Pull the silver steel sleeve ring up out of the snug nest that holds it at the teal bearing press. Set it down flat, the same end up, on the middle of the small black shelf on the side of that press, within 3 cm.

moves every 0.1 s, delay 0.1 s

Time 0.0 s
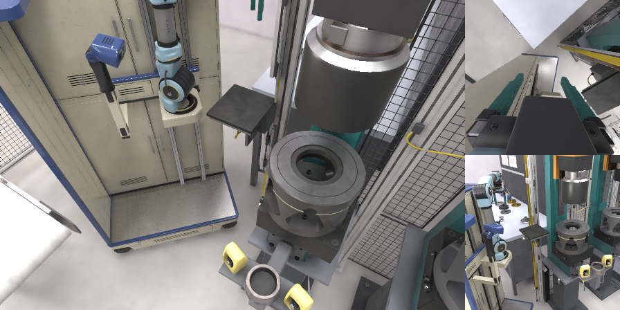C550 R525641546499600500525500403080e445586507

hold
R499498497
R498495492
R497490483
R496484474
R495480464500501500500
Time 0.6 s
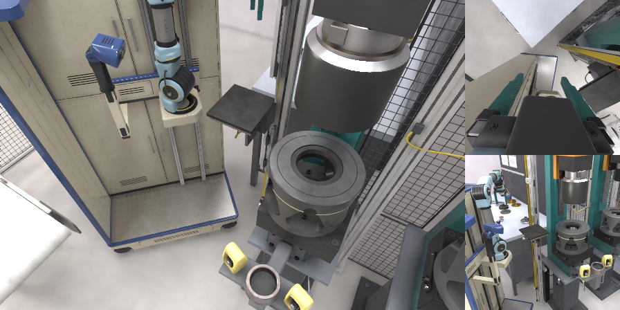C550 R524637540499600500525500403080e441586508

R494478456500502499500
R492477451500502499500
R491478450500502499500
R491481449499503499500
R491483448499504499500
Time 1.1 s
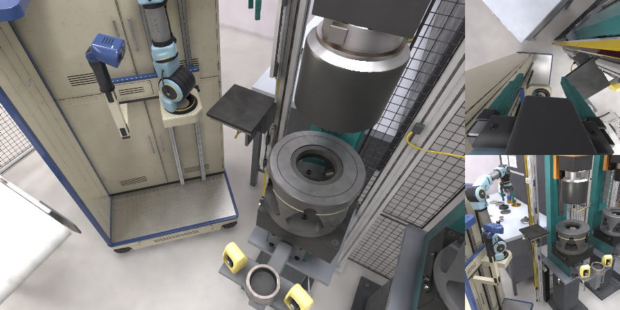C550 R520625514501600501521501402080e433587510

R491485447500505499500
R490488447500505498500
R490491447499506498500
R490494446499507498500
R491496446500507497500
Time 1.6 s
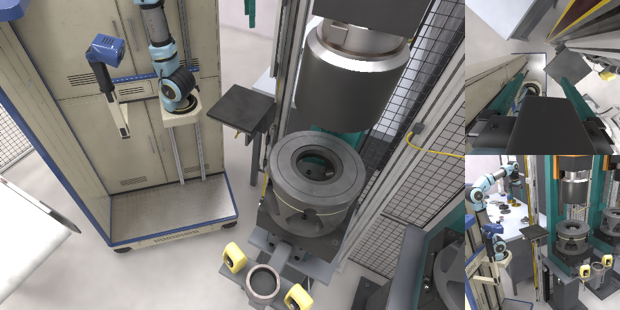C550 R515620486505600501511501401080e431588509

R491499445500507497500
R491502446499508497500
R491505446499509497500
R492507446499509497500
R493510446499509497500
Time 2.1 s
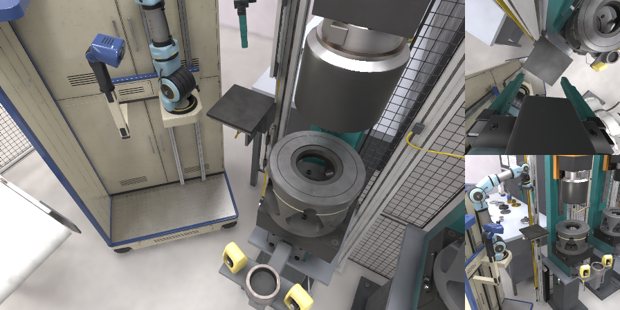C550 R510621457511599500496501400080e434587507

R493513447499509496500
R493515448499509496500
R494517448499509497500
R495519449499510497489
R496521449498510496500
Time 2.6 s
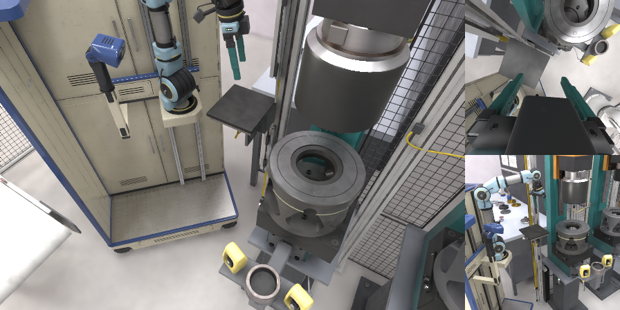C550 R507630429517599497479501402078e442586500

R497523450498509496483
R498525451498509496500
R498527452498509497491
R499528453498509497500
R500530454498509497492
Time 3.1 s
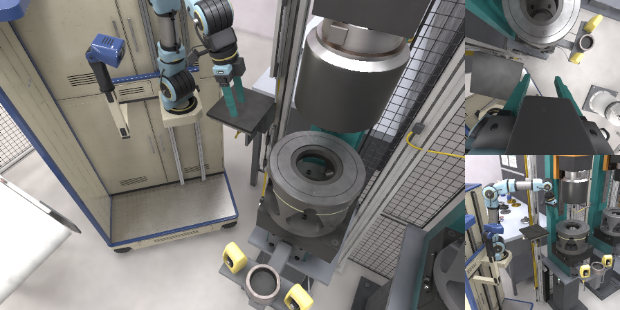C550 R506644403522597491463500407052e452587489

R501531455498509497500
R502532456498508497500
R503533456498507497500
R504534457498507497500
R505534458498508497500e515512468
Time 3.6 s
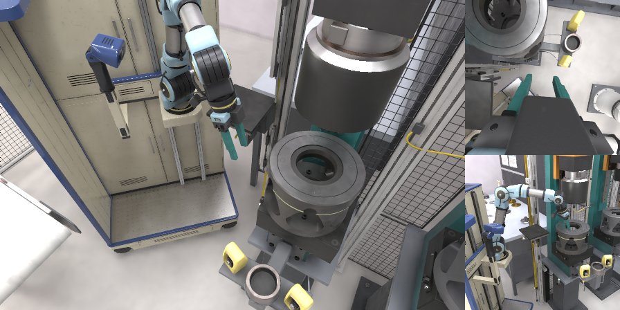C550 R507662379525596486450500414044e463591473

R506535459498507497497e514513467
R506536460498506497500
R508537461498506498497
R510537462498505498500
R511537462498505498500
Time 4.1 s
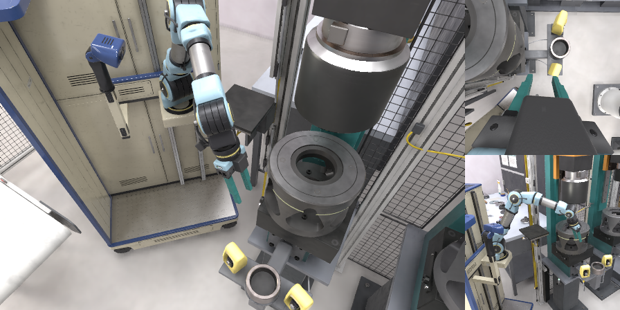C550 R511682357527594480440500420041e472600455

R511538463498504498500
R512538464499504499500
R513538465499504499500
R514539465498503498500
R514539466498502498500
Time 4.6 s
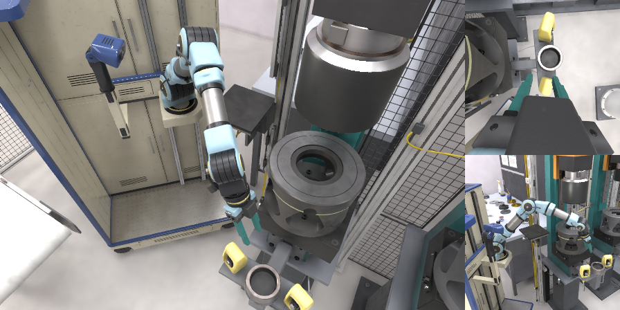C550 R517704337527593476434500425041e480616436

R516539467499502499500
R515535469
R514531474
R511523481
R508515488
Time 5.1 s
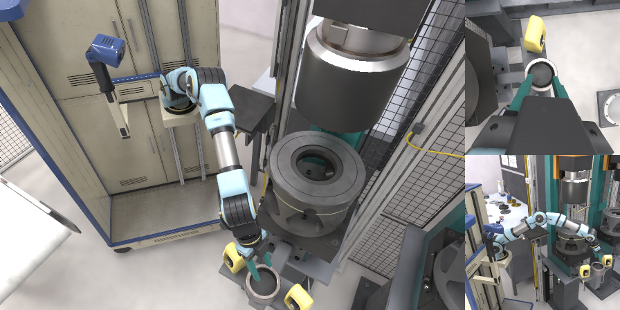C550 R525722322527593476433500426041e485635421

R503506494
hold
hold
hold
hold
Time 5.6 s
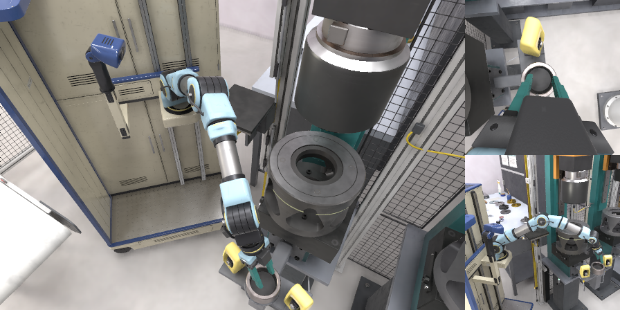C550 R526724321528593475433500426041e485638420

hold
R500498501
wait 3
R500503502
R500510505
R500521506
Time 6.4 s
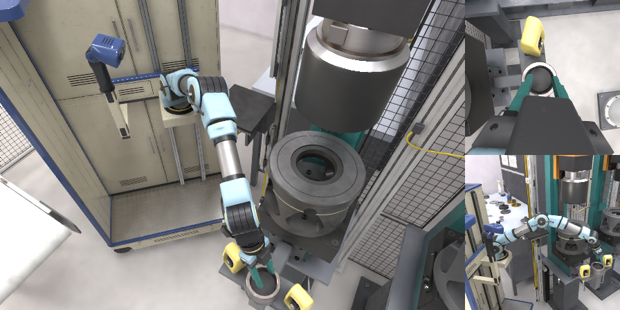C550 R526726322528593475433500426041e486638420

R500528506500501500500
R500529504
R500523502
R499518501
R500512500500500499539
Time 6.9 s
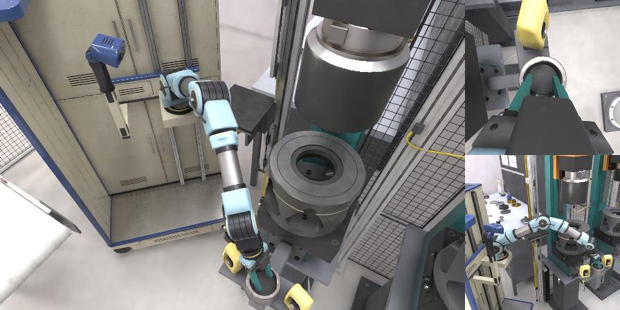C550 R526739323527593475433500426041e486642418

R500506500
R499502500
hold
R500500501
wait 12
R500497501
R500493501
R500487501
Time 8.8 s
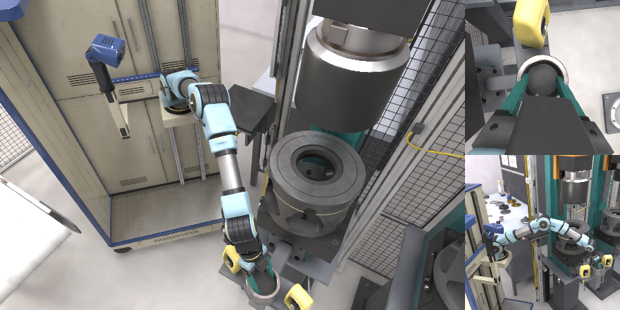C550 R526741323528593475432500426058e486642418

R500481501
R499477500499500500500e503491506
R499477500
R500475500
R499473500
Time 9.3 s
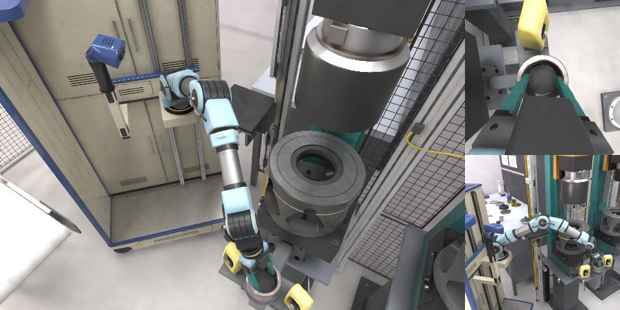C550 R526734323527593475432500426058e487639420

R499477501
R499483501
hold
hold
hold
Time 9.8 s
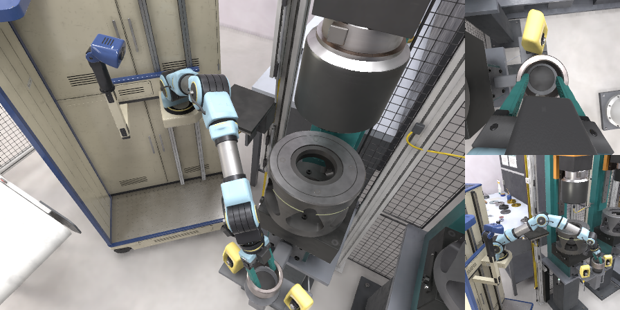C550 R526727323528593475432500426058e486637421

hold
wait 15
R499490501
R499485502
R497475504500499500500
R495468507500498500500
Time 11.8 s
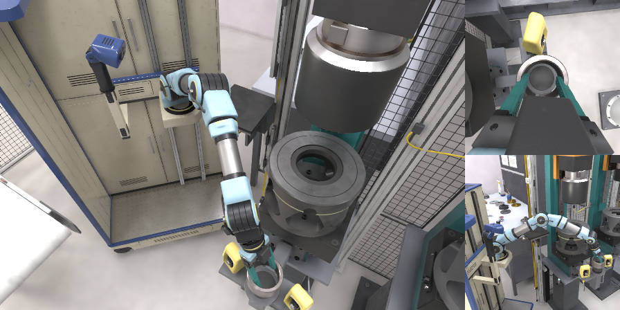C550 R526723324527593476433500426058e486635422

R491459513499496499500
R487455521499494499500
R484452528500491500500
R482454534500490500500
R481457538499489500500
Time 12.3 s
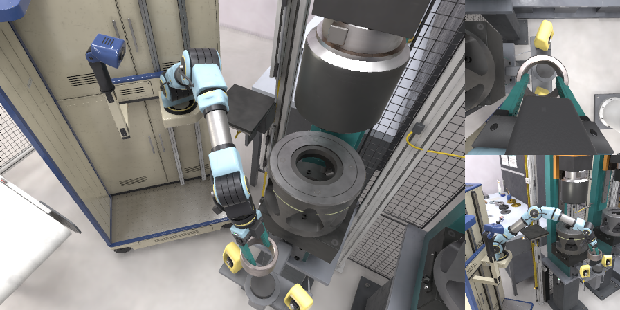C550 R519702335531593479443500418058e478618433

R481459541499488500500
R482461544500486500500
R482464546500486500500
R484466547500486500500
R485468549500485500500
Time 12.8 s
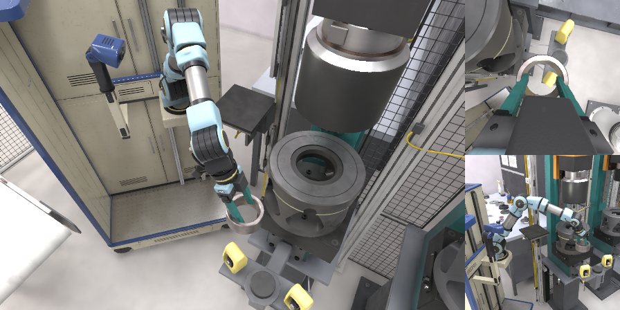C550 R510684358535593486464500407058e466600451

R486470551500485500500
R488472552500484500500
R490474553500484500500
R491475554500484500500
R493477556501483500500
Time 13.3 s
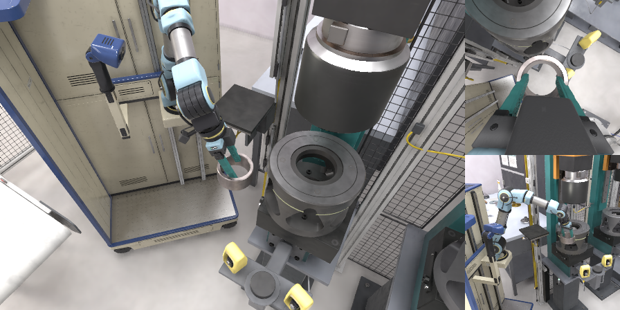C550 R504671385537593497493499400058e457590472

R494479556501483500500
R497481557500483500500
R499483558500482500500
R501486558500482500500
R502489557501483500500
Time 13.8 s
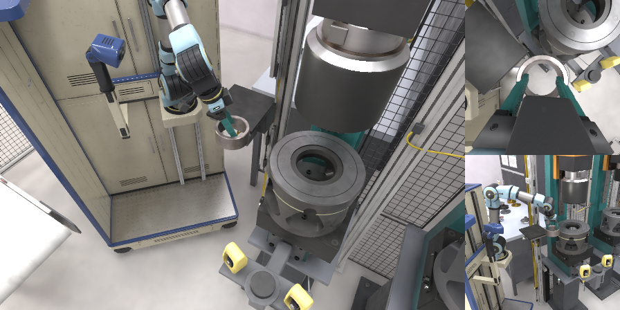C550 R503663415536593509524499403058e448586493

R505492558501482500500
R507496558501482500500
R509501556500483500500
R510506552500484500500
R509510541501487500500
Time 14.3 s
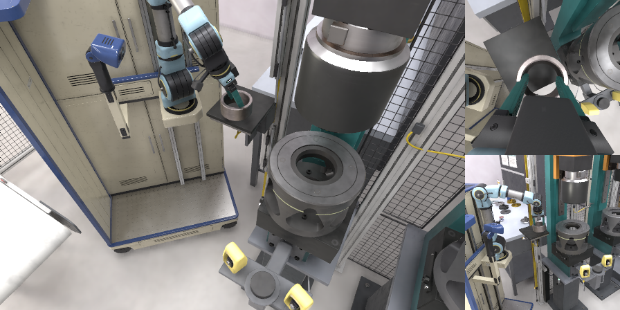C550 R507664445531593519553499415058e440587508

R508512531501491500500
R506512519501494499500
R504510512501496499500
R502507505500498500500
R500505503
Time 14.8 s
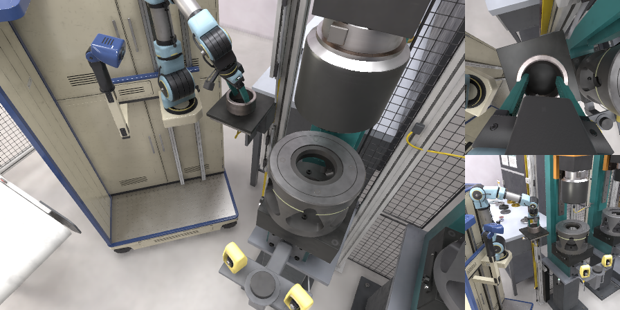C550 R510672455529593523562500422058e439587509

R499503501
R500506501
hold
hold
hold
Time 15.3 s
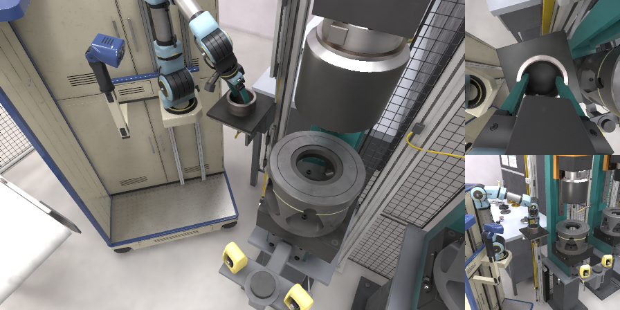C550 R510672455529592525562501422058e440587508

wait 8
R499505502498500500490
R499505502498500499490
R500505501498500499490
R500501500499500500494
hold
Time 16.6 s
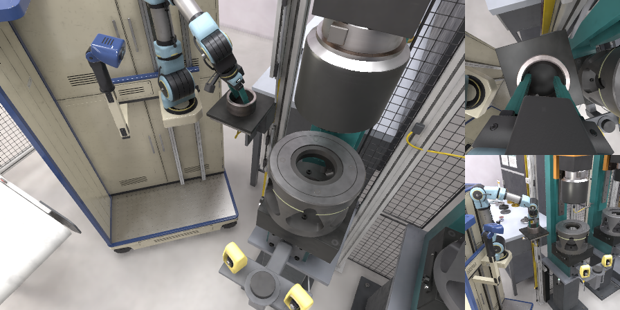C550 R510673455530593523562500422042e439587509

hold
R499499500
R500495500
R500488500
R500479500
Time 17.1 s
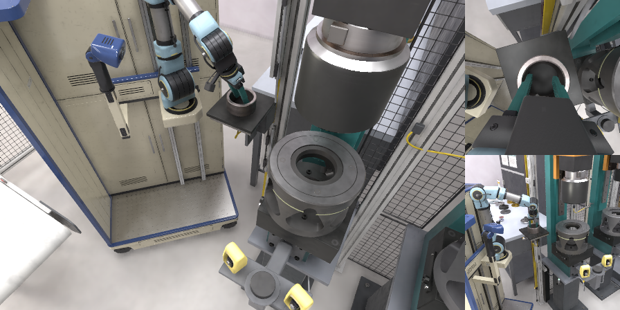C550 R510671456529593523562500422042e439587510

R499470500500500500538
R500461500
R500456500
R500459500
R499467500
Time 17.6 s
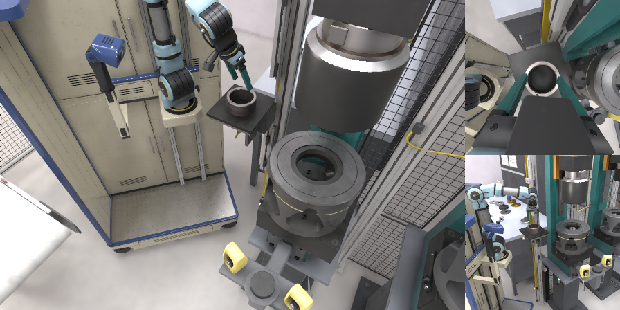C550 R510651456529593523562500422073e436587512

R499478500
R500487500
R500494500
hold
hold
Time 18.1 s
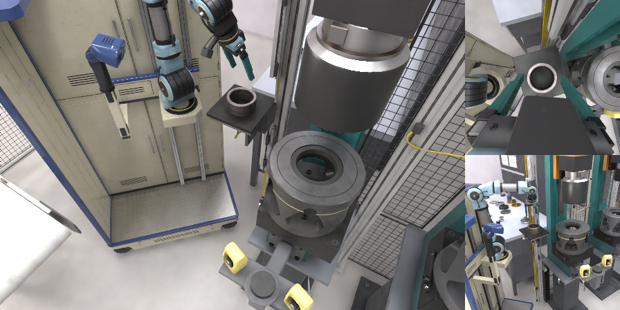C550 R510645456529593523562500422080e436587512

hold
hold
R500500499
R500501499
hold
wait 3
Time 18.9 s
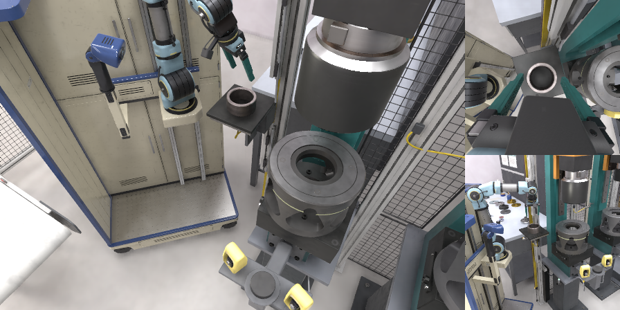C550 R510645455529593523562500422080e436587512

hold
hold
hold
hold
hold
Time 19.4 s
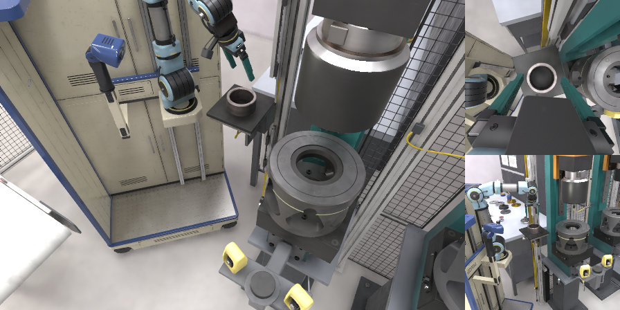C550 R510645455529593523562500422080e436587512

done
